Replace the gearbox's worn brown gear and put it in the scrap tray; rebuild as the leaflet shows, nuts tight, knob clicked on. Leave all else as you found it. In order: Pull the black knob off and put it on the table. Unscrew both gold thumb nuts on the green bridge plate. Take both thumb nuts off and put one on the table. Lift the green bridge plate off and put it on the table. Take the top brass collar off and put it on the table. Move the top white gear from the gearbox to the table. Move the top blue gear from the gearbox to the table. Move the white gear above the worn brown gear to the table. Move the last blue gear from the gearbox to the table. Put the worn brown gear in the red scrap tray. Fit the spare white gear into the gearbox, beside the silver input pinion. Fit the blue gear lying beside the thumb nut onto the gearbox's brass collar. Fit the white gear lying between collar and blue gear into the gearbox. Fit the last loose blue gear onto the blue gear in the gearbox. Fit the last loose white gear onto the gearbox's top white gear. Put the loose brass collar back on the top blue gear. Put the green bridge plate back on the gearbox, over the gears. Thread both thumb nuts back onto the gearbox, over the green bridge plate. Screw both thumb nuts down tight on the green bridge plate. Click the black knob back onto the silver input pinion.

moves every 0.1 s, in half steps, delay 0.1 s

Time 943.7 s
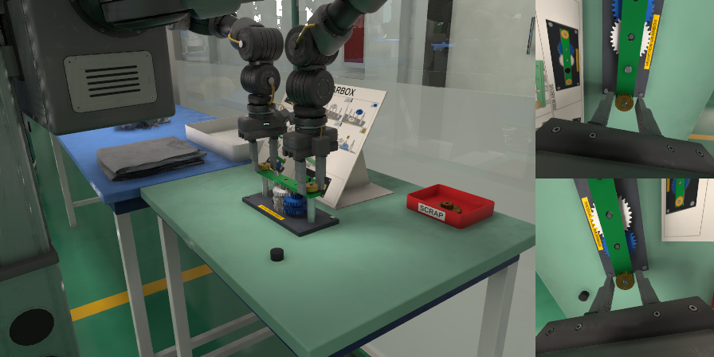C519 R522584465500600500577500563038e551476428 L496584505500600500415500447038e461490548

R500498500500380500500 L500498500500380500500e500496500
R500498500500386500462 L501500498500386500462e501494498
R498500499500428500500 L500500500500428500500
R498500499500472500500
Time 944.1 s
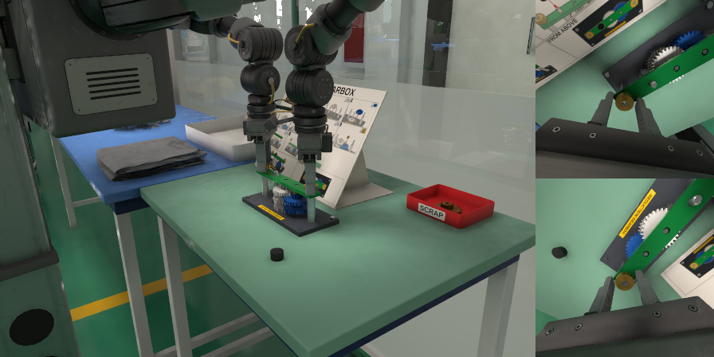C519 R522584465500600500501500600038e551475429 L496584505500600500486500401038e462489548

hold
L498500499500500500500
hold
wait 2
R500500500500546500500 L499500497500546500500
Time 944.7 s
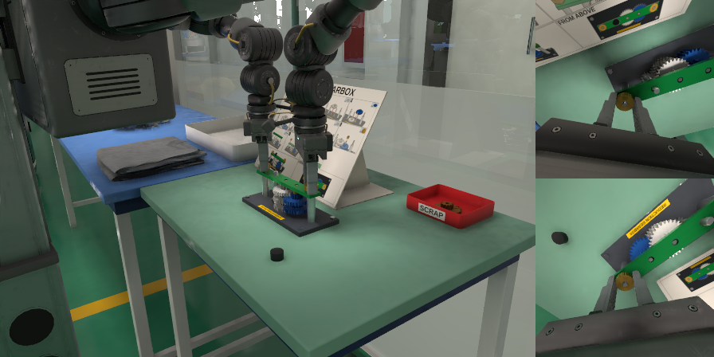C519 R521584465500600500489500599028e551475429 L496584506500600500498500400028e461489548

R500500500500592500500 L499500497500592500500
R501500498500612500500 L499500497500610500500e508474493
R501500498500612500500 L499500497500612500500
R501500498500612500500 L499500497500614500500
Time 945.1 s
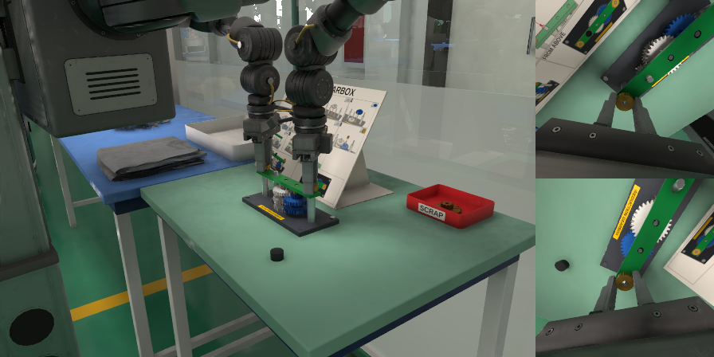C519 R521584466500600500541500591028e552477428 L496584506500600500448500415028e462486547

R501500498500612500500 L499500497500614500500
R499500497500612500500e504510493 L499500497500612500500e507472490
R499500497500612500500 L499500497500612500500
R499500497500612500500 L499500497500614500500
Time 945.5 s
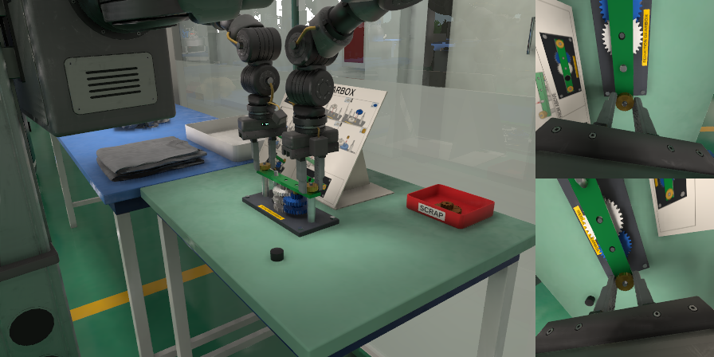C519 R521585466500600500595500532028e553481426 L496584506500600500402500480028e463481545

R499500497500612500500 L499500497500612500500
R497500496500612500500 L499500497500610500500e508474484
R497500496500612500500 L499500497500610500500
R497500496500612500500e503512499 L499500497500612500500
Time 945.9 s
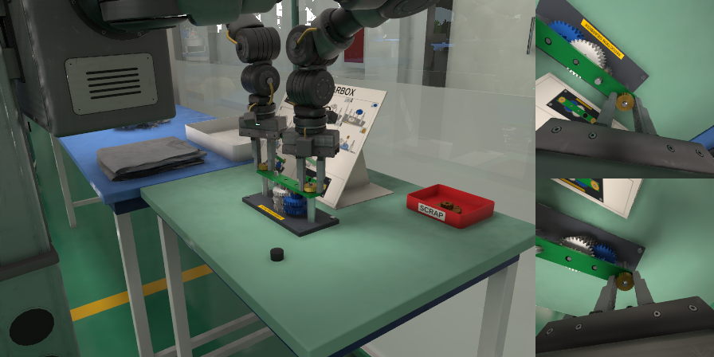C519 R522585466500600500588500452028e554485424 L496584506500600500419500559028e465476543

R496500498499610502500 L498500499500612500500e505488491
R496500498499610502500 L498500499500612500500e502496496
R496500498499610502500 L498500499500610500500e499504502
R496500498500612500500 L498500499500612500500e499504502
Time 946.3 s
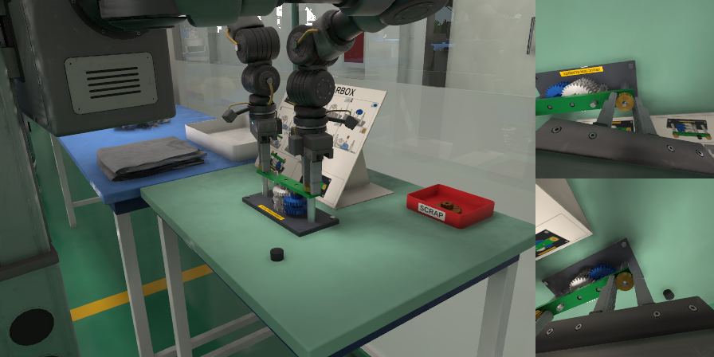C519 R522585465500600500524500403028e554487423 L496584506500600500489500599028e466473540

R496500498500612500500 L498500499500612500500
R496500500500612500500e499502502 L498500499500612500500e500500500
R496500500500608500500e497490505 L498500499500608500500
R496500500500594500500 L498500499500594500500e497508505
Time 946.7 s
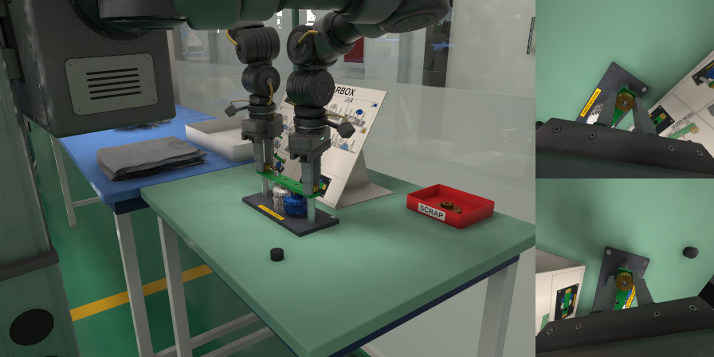C519 R522585465500600500445500416028e555490422 L496584505500600500566500575028e466473540

R497500501500580500500e501506498 L498500499500580500500
R498500499499568502500 L498500499498566499500
R498500499499560502500 L498500499498558499500
R498500499500554500500 L498500499500552500500e496506507
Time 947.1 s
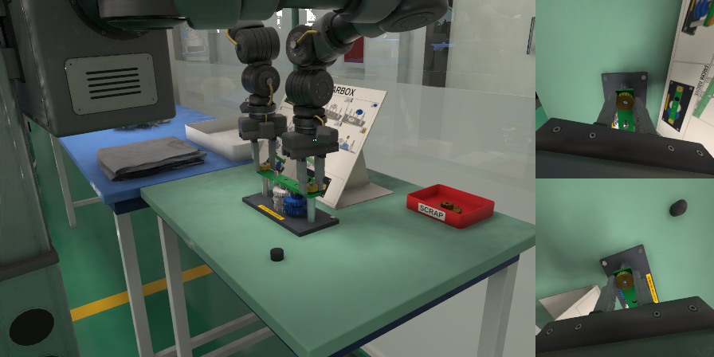C519 R522585465500600499408500462028e555490422 L496584505500600500597500525028e466473540

R498500499500546500500 L498500499500544500500e495512509
R498500499500530500500 L498500499500526500500
hold
hold
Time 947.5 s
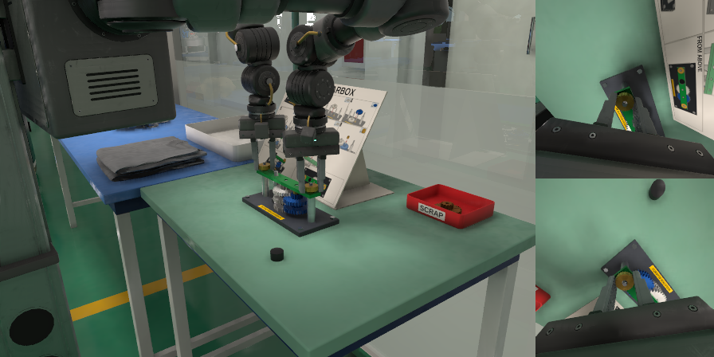C519 R522585465500600499400500492029e555491422 L496584505500600500600500495028e466474541

R498500499500520500500e497476510 L498500499500520500500
R498500499500536500500 L498500499500538500500
R498500499500540500500 L498500499500540500500
R498500499500534500500 L500500500500532500500
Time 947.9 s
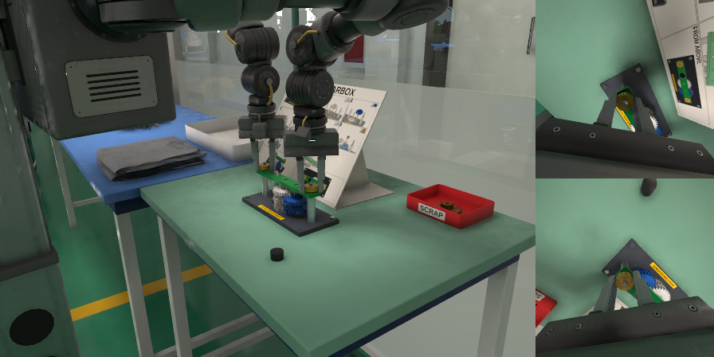C519 R522585465500600499400500505029e555489423 L496584505500600500598500481028e466473540

R498500499500520500500e500494500 L500500500500518500500
L500500500500508500500
hold
hold
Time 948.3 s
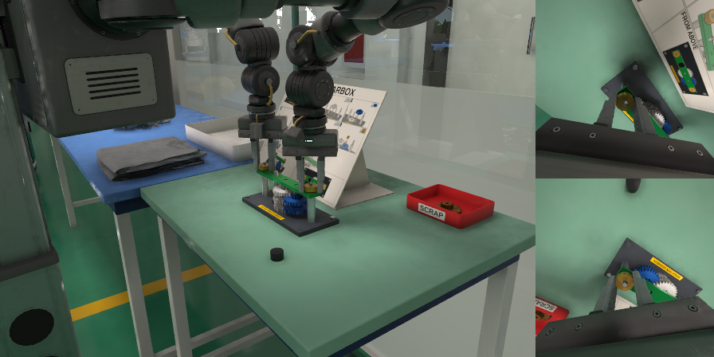C519 R522585465500600500402500520028e554488423 L496584505500600500595500468028e466472539

L500498500500520500500
L500498500500538500500
L500500500500542500500
L500500500500536500500
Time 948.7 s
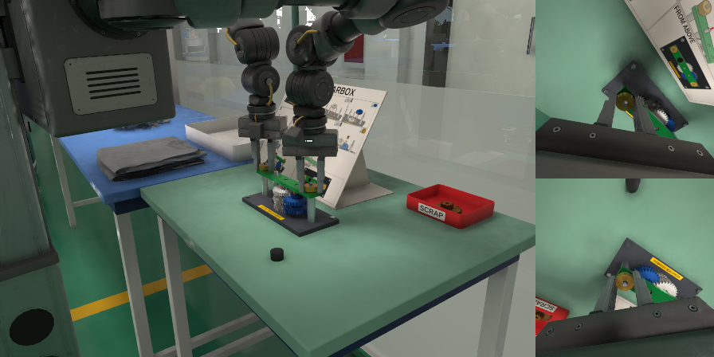C519 R522585465500600500402500520028e555488423 L496584505500600500590500456028e467471539

L500498500500522500500
hold
hold
hold
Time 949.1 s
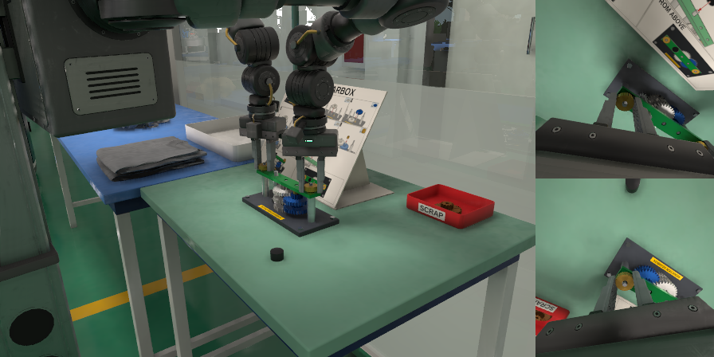C519 R522585465500600500402500521028e554488423 L496584505500600500582500443028e467471538

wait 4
R497500501500500500516 L498496499500502500516
hold
hold
L498498499
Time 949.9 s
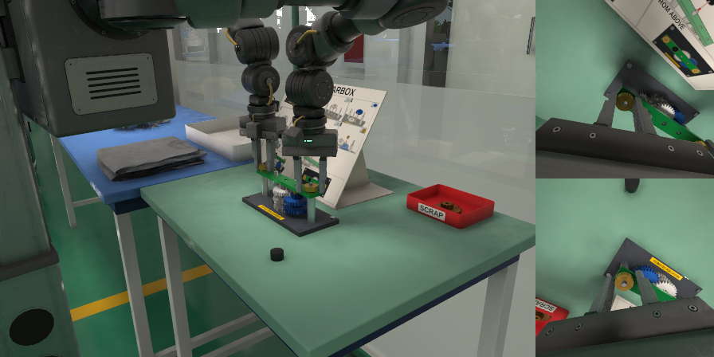C519 R521585465500600500402500520044e554488423 L496584505500600500582500443034e467470538

hold
hold
hold
L500500500
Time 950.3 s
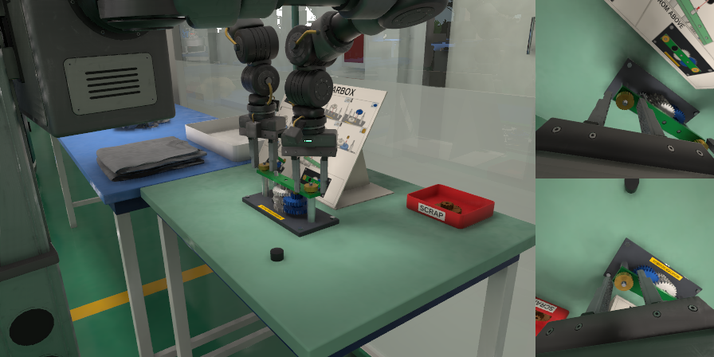C519 R521585465500600500402500521044e554488423 L496584505500600500581500442044e467470538

hold
hold
R501476498 L500480500
R499456497500492500497 L495460504500498500540
R493456487500452500500 L473458526501492498540
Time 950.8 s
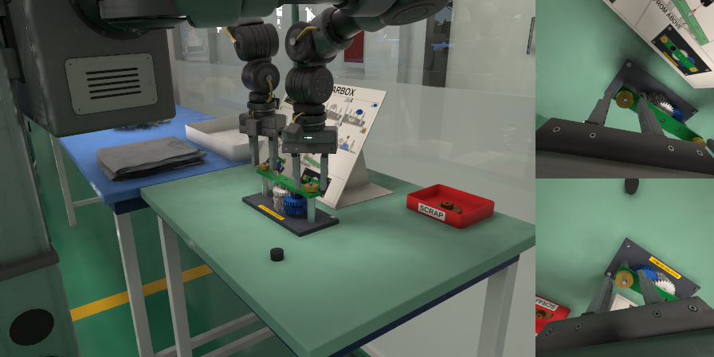C519 R521582465500600500402500520044e555487423 L496581505500600500582500442044e467469538

R483470473500408500500 L448468552500482500540
R477484463500388500500 L433480571500468500540e433492580
R473496457499382502500 L427488579500458500533e419512593
R472504454499380502500 L423490582500448500500e406526598
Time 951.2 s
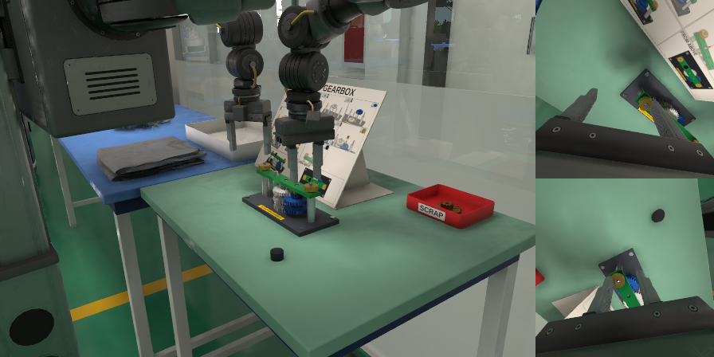C519 R518576459500600500410500456041e556481420 L485575517500600500590500457099e457463549

R472510454500384500500 L425488578500446500500e404516583
R471516451500382500500 L425488578499446502500e397514577
R471518451500382500500 L426488576499450502500e396516565
R474520455500382500500 L435490568500464500500
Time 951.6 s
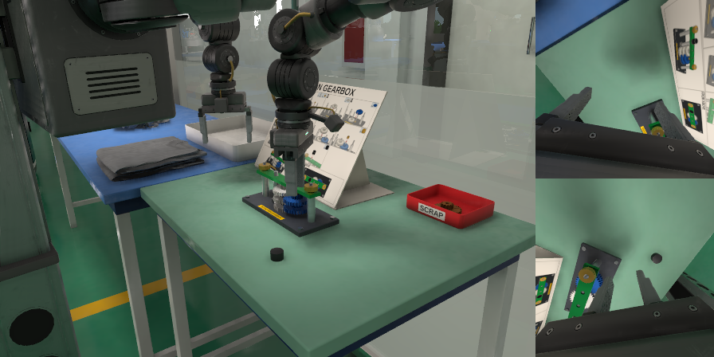C519 R512579449500600500476500403041e556482418 L469572534500600499600500495110e436467568

R473524457500382500500 L449492554500476500500
R475526457500382500500e500532500 L470496532502488501500
R478528457500382500500e496530503 L491498509502496501500
R478532459500382500500
